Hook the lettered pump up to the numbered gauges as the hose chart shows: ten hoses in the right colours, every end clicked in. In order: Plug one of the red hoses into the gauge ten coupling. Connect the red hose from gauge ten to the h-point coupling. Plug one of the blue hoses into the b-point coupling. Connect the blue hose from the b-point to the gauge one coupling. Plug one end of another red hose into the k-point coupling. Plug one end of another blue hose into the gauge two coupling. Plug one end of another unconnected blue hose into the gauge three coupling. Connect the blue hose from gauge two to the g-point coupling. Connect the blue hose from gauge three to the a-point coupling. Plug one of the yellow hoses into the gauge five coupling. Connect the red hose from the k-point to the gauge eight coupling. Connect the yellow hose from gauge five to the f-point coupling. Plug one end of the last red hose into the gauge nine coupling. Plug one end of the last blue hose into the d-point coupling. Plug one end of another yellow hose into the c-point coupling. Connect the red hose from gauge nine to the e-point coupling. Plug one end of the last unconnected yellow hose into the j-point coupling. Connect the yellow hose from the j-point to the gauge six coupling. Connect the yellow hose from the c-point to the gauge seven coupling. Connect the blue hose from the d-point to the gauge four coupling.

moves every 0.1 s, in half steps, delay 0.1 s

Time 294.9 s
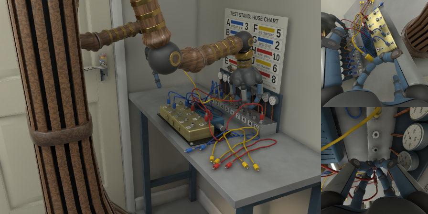C523 R592637584515599504592488462008t500487677i514500678m500514678r487500678e503565513 L509613633543571444421500439000t500509662i615500677m499491662r386500677e400567605

R504496503
R509498509t500525482i461499469m501463470r536500472
R505502507t500520487i468499477m501469478r529500480
R500506502t500519488i469499478m501471479r528500481
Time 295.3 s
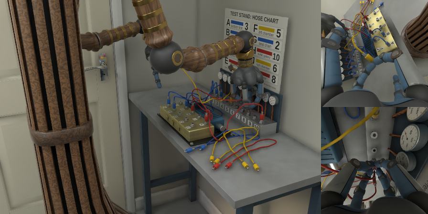C523 R594637585515599504592488462008t500486677i514500678m500514678r487500678e505565513 L509613633543571444421500439000t500509662i615500677m499491662r386500677e400567605

R498510498t500521486i467500476m501469477r530501479
R497514496t500524484i463500472m501465473r534501475
Rt500526482i460500468m501462470r537500471
Rt500527480i458500466m500460467r539500469
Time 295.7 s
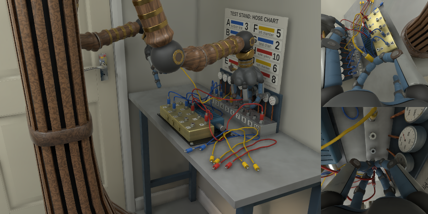C523 R594637586515599504592488462008t500486677i514500678m500514678r487500678e506565514 L509613633543571444421500439000t500509662i615500677m499491662r386500677e399567605

hold
hold
R497506496
R496498497
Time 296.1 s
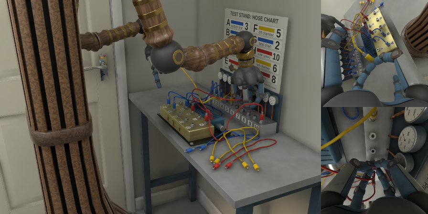C523 R594637586515599504592488462008t500487677i514500678m500514678r487500678e506565514 L509613633543571444421500439000t500509662i615500677m499491662r386500677e400567605

R493496491
R490498485t500525482i461499469m501463470r536500472
R492502489t500520487i468499477m501469478r529500480
R495506495t500519488i469499478m501470479r528500481
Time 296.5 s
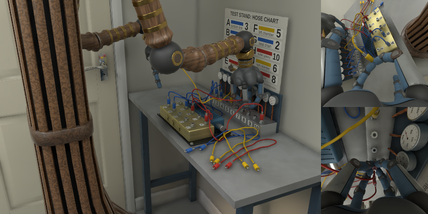C523 R593637584515599504592488462008t500486677i514500678m500514678r487500678e504565513 L509613633543571444421500439000t500509662i615500677m499491662r386500677e400567605

R497510496
R497512496t500522485i465500474m500467475r532501476
Rt500525483i461500470m500464472r536501473
Rt500528480i458500466m500460467r539501468
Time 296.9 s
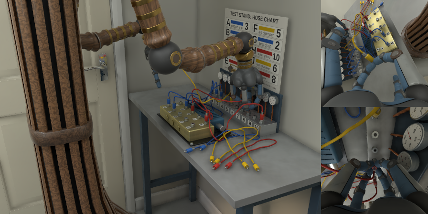C523 R593638584515599504592488462008t500486678i514500678m500514678r487500678e503565513 L509613633543571444421500439000t500509662i615500677m499491662r386500677e399567605

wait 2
R497500494r539500469
R495494495
R494492497
R492494501
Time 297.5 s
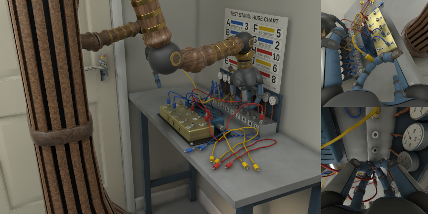C523 R593638584515599504592488462008t500486677i514500678m500513678r487500678e503565513 L509613633543571444421500439000t500509662i615500677m499491662r386500677e400567605

R492502501
R496506499t500523485i464500474m501466475r533501476
R498510498t500521487i467499477m501469478r530501479
R498514498t500524484i463499473m501465474r534501475
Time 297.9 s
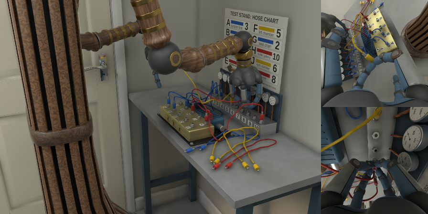C523 R592637585515599504592488462008t500486677i514500678m500514678r487500678e503565513 L509613633543571444421500439000t500509662i615500677m499491662r386500677e399567604

Rt500526481i460500468m501462469r538500470
Rt500527480i458500466m501460467r539500468
hold
Rm501460468r539500469
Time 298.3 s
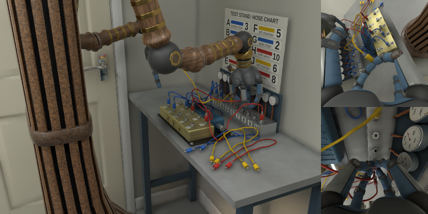C523 R592637585515599504592487462008t500486677i514500678m500514678r487500678e503565513 L509613633543570444421500439000t500509662i615500677m499491662r386500677e400567605

Rt500527481
R496506497
R498498498
R504496499e516494498
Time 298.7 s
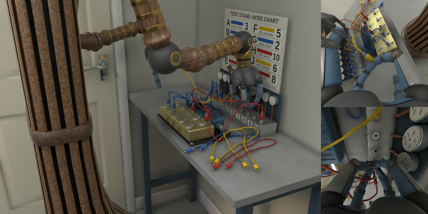C523 R592637585515599504592488462008t500486677i514500678m500514678r487500678e503565513 L509613633543571444421500439000t500509662i615500677m499491662r386500677e400567605

R510498501t500526482i460499468m500462470r537500471e522492499
R510502499t500521487i467499477m501469478r530501479e515494504
R504504499t500519487i469499478m501471479r528501480
R500508498t500522485i465500474m501467476r532501477
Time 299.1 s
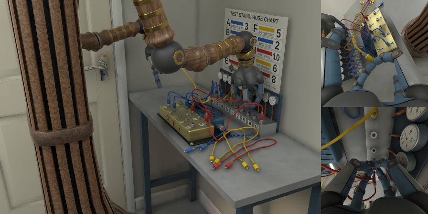C523 R594637585514599504592488462008t500486678i514500678m500514678r487500678e506565513 L509613633543571444421500439000t500509662i615500677m499491662r386500677e399567605

R500512498t500525483i462500471m501464472r536501473
Rt500528480i458500466m501460468r539501469
hold
hold
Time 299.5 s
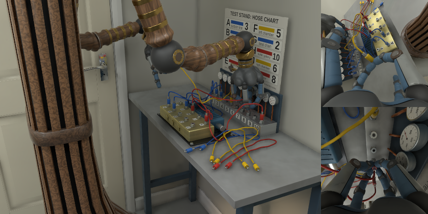C523 R594638585515599504592488462008t500486677i514500678m500513678r487500678e506564513 L509613633543570444421500439000t500509662i615500677m499491662r386500677e400567605

R500512498
hold
R500506498
R500500498
R498498502
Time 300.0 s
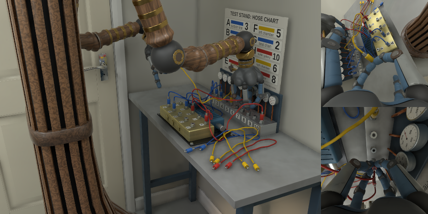C523 R594638585515599504592488462008t500486677i514500678m500513678r487500678e506564513 L509613633543571444421500439000t500509662i615500677m499491662r386500677e400567605

R495498505
R494502503
R496506499t500525483i462499471m501464472r536500473
R496510499t500527480i459500466m501460468r539500469
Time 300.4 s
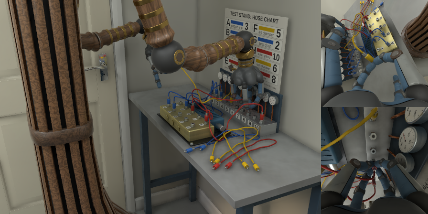C523 R594637586515599504592488462008t500486677i514500678m500514678r487500678e506564513 L509613633543571444421500439000t500509662i615500677m499491662r386500677e400567605

R496512499
R498514498
hold
hold
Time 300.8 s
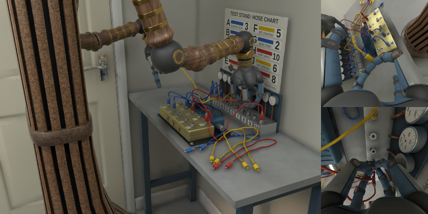C523 R594638586515599504592487462008t500487677i514500678m500514678r487500678e506564513 L509613633543571444421500439000t500509662i615500677m499491662r386500677e400567605

R496504497t500527481i459500467m500460468r540500468
R493496495
R491496491
R488496485t500525483i462500470m501463471r537500471
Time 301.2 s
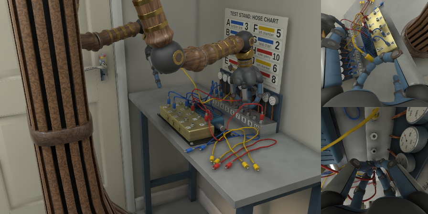C523 R593637585515599504592488462008t500486677i514500678m499514678r487500678e505565513 L509613633543571444421500439000t500509662i615500677m499491662r386500677e400567605

R490500487t500520487i468500477m501470478r531500478
R495506493t500519488i469500479m501471480r530500480
R497510496
R498512498t500522486i465500475m500467476r533500476
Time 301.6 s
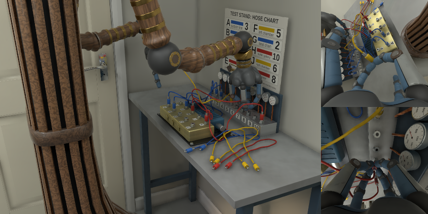C523 R592637584515599504592488462008t500486678i514500678m500514678r487500678e503565512 L509613633543571444421500439000t500509662i615500677m499491662r386500677e399567605

R498514498t500525483i462500471m500464472r537500472
Rt500528480i459500466m501460468r540500467
hold
Ri459500467
R497512496r540500468
R497506496
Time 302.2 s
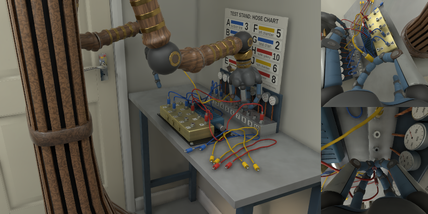C523 R592637584515599504592488462008t500486677i514500678m500514678r487500678e503565512 L509613633543571444421500439000t500509662i615500677m499491662r386500677e400567605

R500498498
R504496503
R509496507t500525482i461500470m500463471r537500471
R509498509t500520487i468500478m500470479r530500479
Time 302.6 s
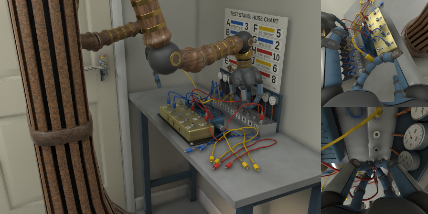C523 R592637584515599504592488462008t500486677i514500678m500513678r487500678e504565512 L509613633543571444421500439000t500509662i615500677m499491662r386500677e400567605

R507498509i469500479m501471480r529501480
R504502503
R500506500
R498510498t500521486i467500476m500469477r531500477
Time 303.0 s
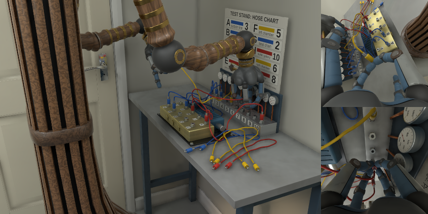C523 R594637586515599504592488462008t500486677i514500679m500514678r487500678e506564514 L509613633543571444421500439000t500509662i615500677m499491662r386500677e399567604

R500514498t500524484i463500472m500465474r535500474
Rt500526481i460500468m500462470r538500470
Rt500528480i459500466m501461468r540500468
hold
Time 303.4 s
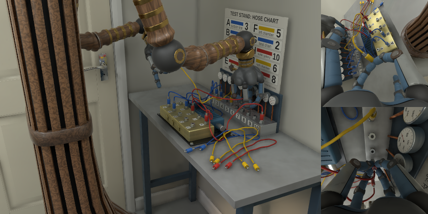C523 R594637586515599504592488462008t500486677i514500678m500514678r487500678e507564514 L509613633543571444421500439000t500509662i615500677m499491662r386500677e400567605

hold
R497504496
R495496493
R492496487
R488496483t500525482i461500470m501463471r537500471
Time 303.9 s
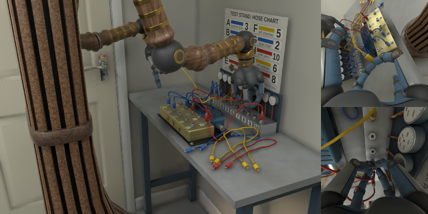C523 R594637586515599504592488462008t500486677i514500678m500514678r487500678e506564513 L509613633543571444421500439000t500509662i615500677m499491662r386500677e400567605

R488500487t500520487i468500478m501470479r530500479
R493504493i469500479m501471480r529500480
R495510495
R497512496t500521486i467500476m500469478r531500478
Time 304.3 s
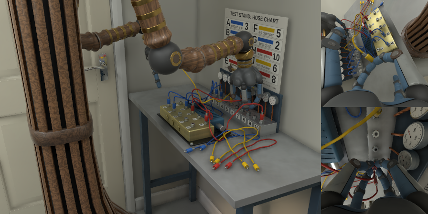C523 R592637584515599504592488462008t500486677i514500679m500514678r487500678e503565512 L509613633543571444421500439000t500509662i615500677m499491662r386500677e399567605

R497514496t500524484i463500472m500465474r535500474
Rt500526481i460500468m500462470r538500470
Rt500528480i459500466m501461468r540500468
hold
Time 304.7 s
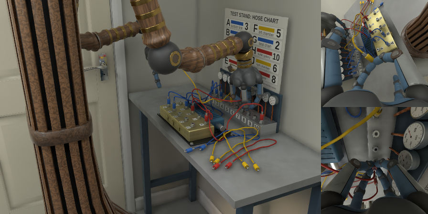C523 R592638584515599504592487462008t500486677i514500678m500514678r487500678e503565512 L509613633543570444421500439000t500509662i615500677m499491662r386500677e400567605

R496512497
R496506497
R496500497
R494498499
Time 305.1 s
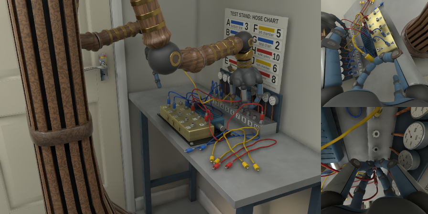C523 R592637584515599504592488462008t500486677i514500678m500514678r487500678e503565512 L509613633543571444421500439000t500509662i615500677m499491662r386500677e400567605

R492498503
R494502503t500523484i465500473m501467475r534500475
R496506501t500519488i469500479m501471480r529500480
R498510498t500521486i467500476m501469478r531500478
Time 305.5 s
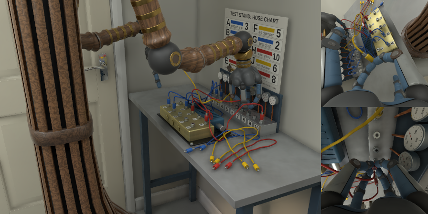C523 R592637584515599504592488462008t500486677i514500678m500514678r487500678e503565512 L509613633543571444421500439000t500509662i615500677m499491662r386500677e399567605

R498512498t500524484i464500473m501465474r535500474
Rt500526481i460500468m501462470r538500470 Lt500493494m502511491r499500500
R498512498t500527480i459500466m501461468r540500468
hold
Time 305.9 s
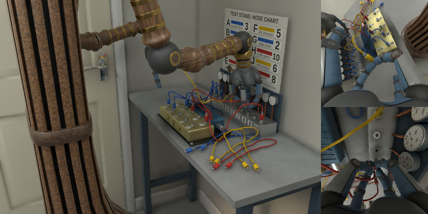C523 R592638584515599504592487462008t500486677i514500678m500514678r487500678e503565512 L509613633543571444421500439000t500509662i615500677m500491662r385500677e400567605

hold
R498504498
R500496500
R508496503
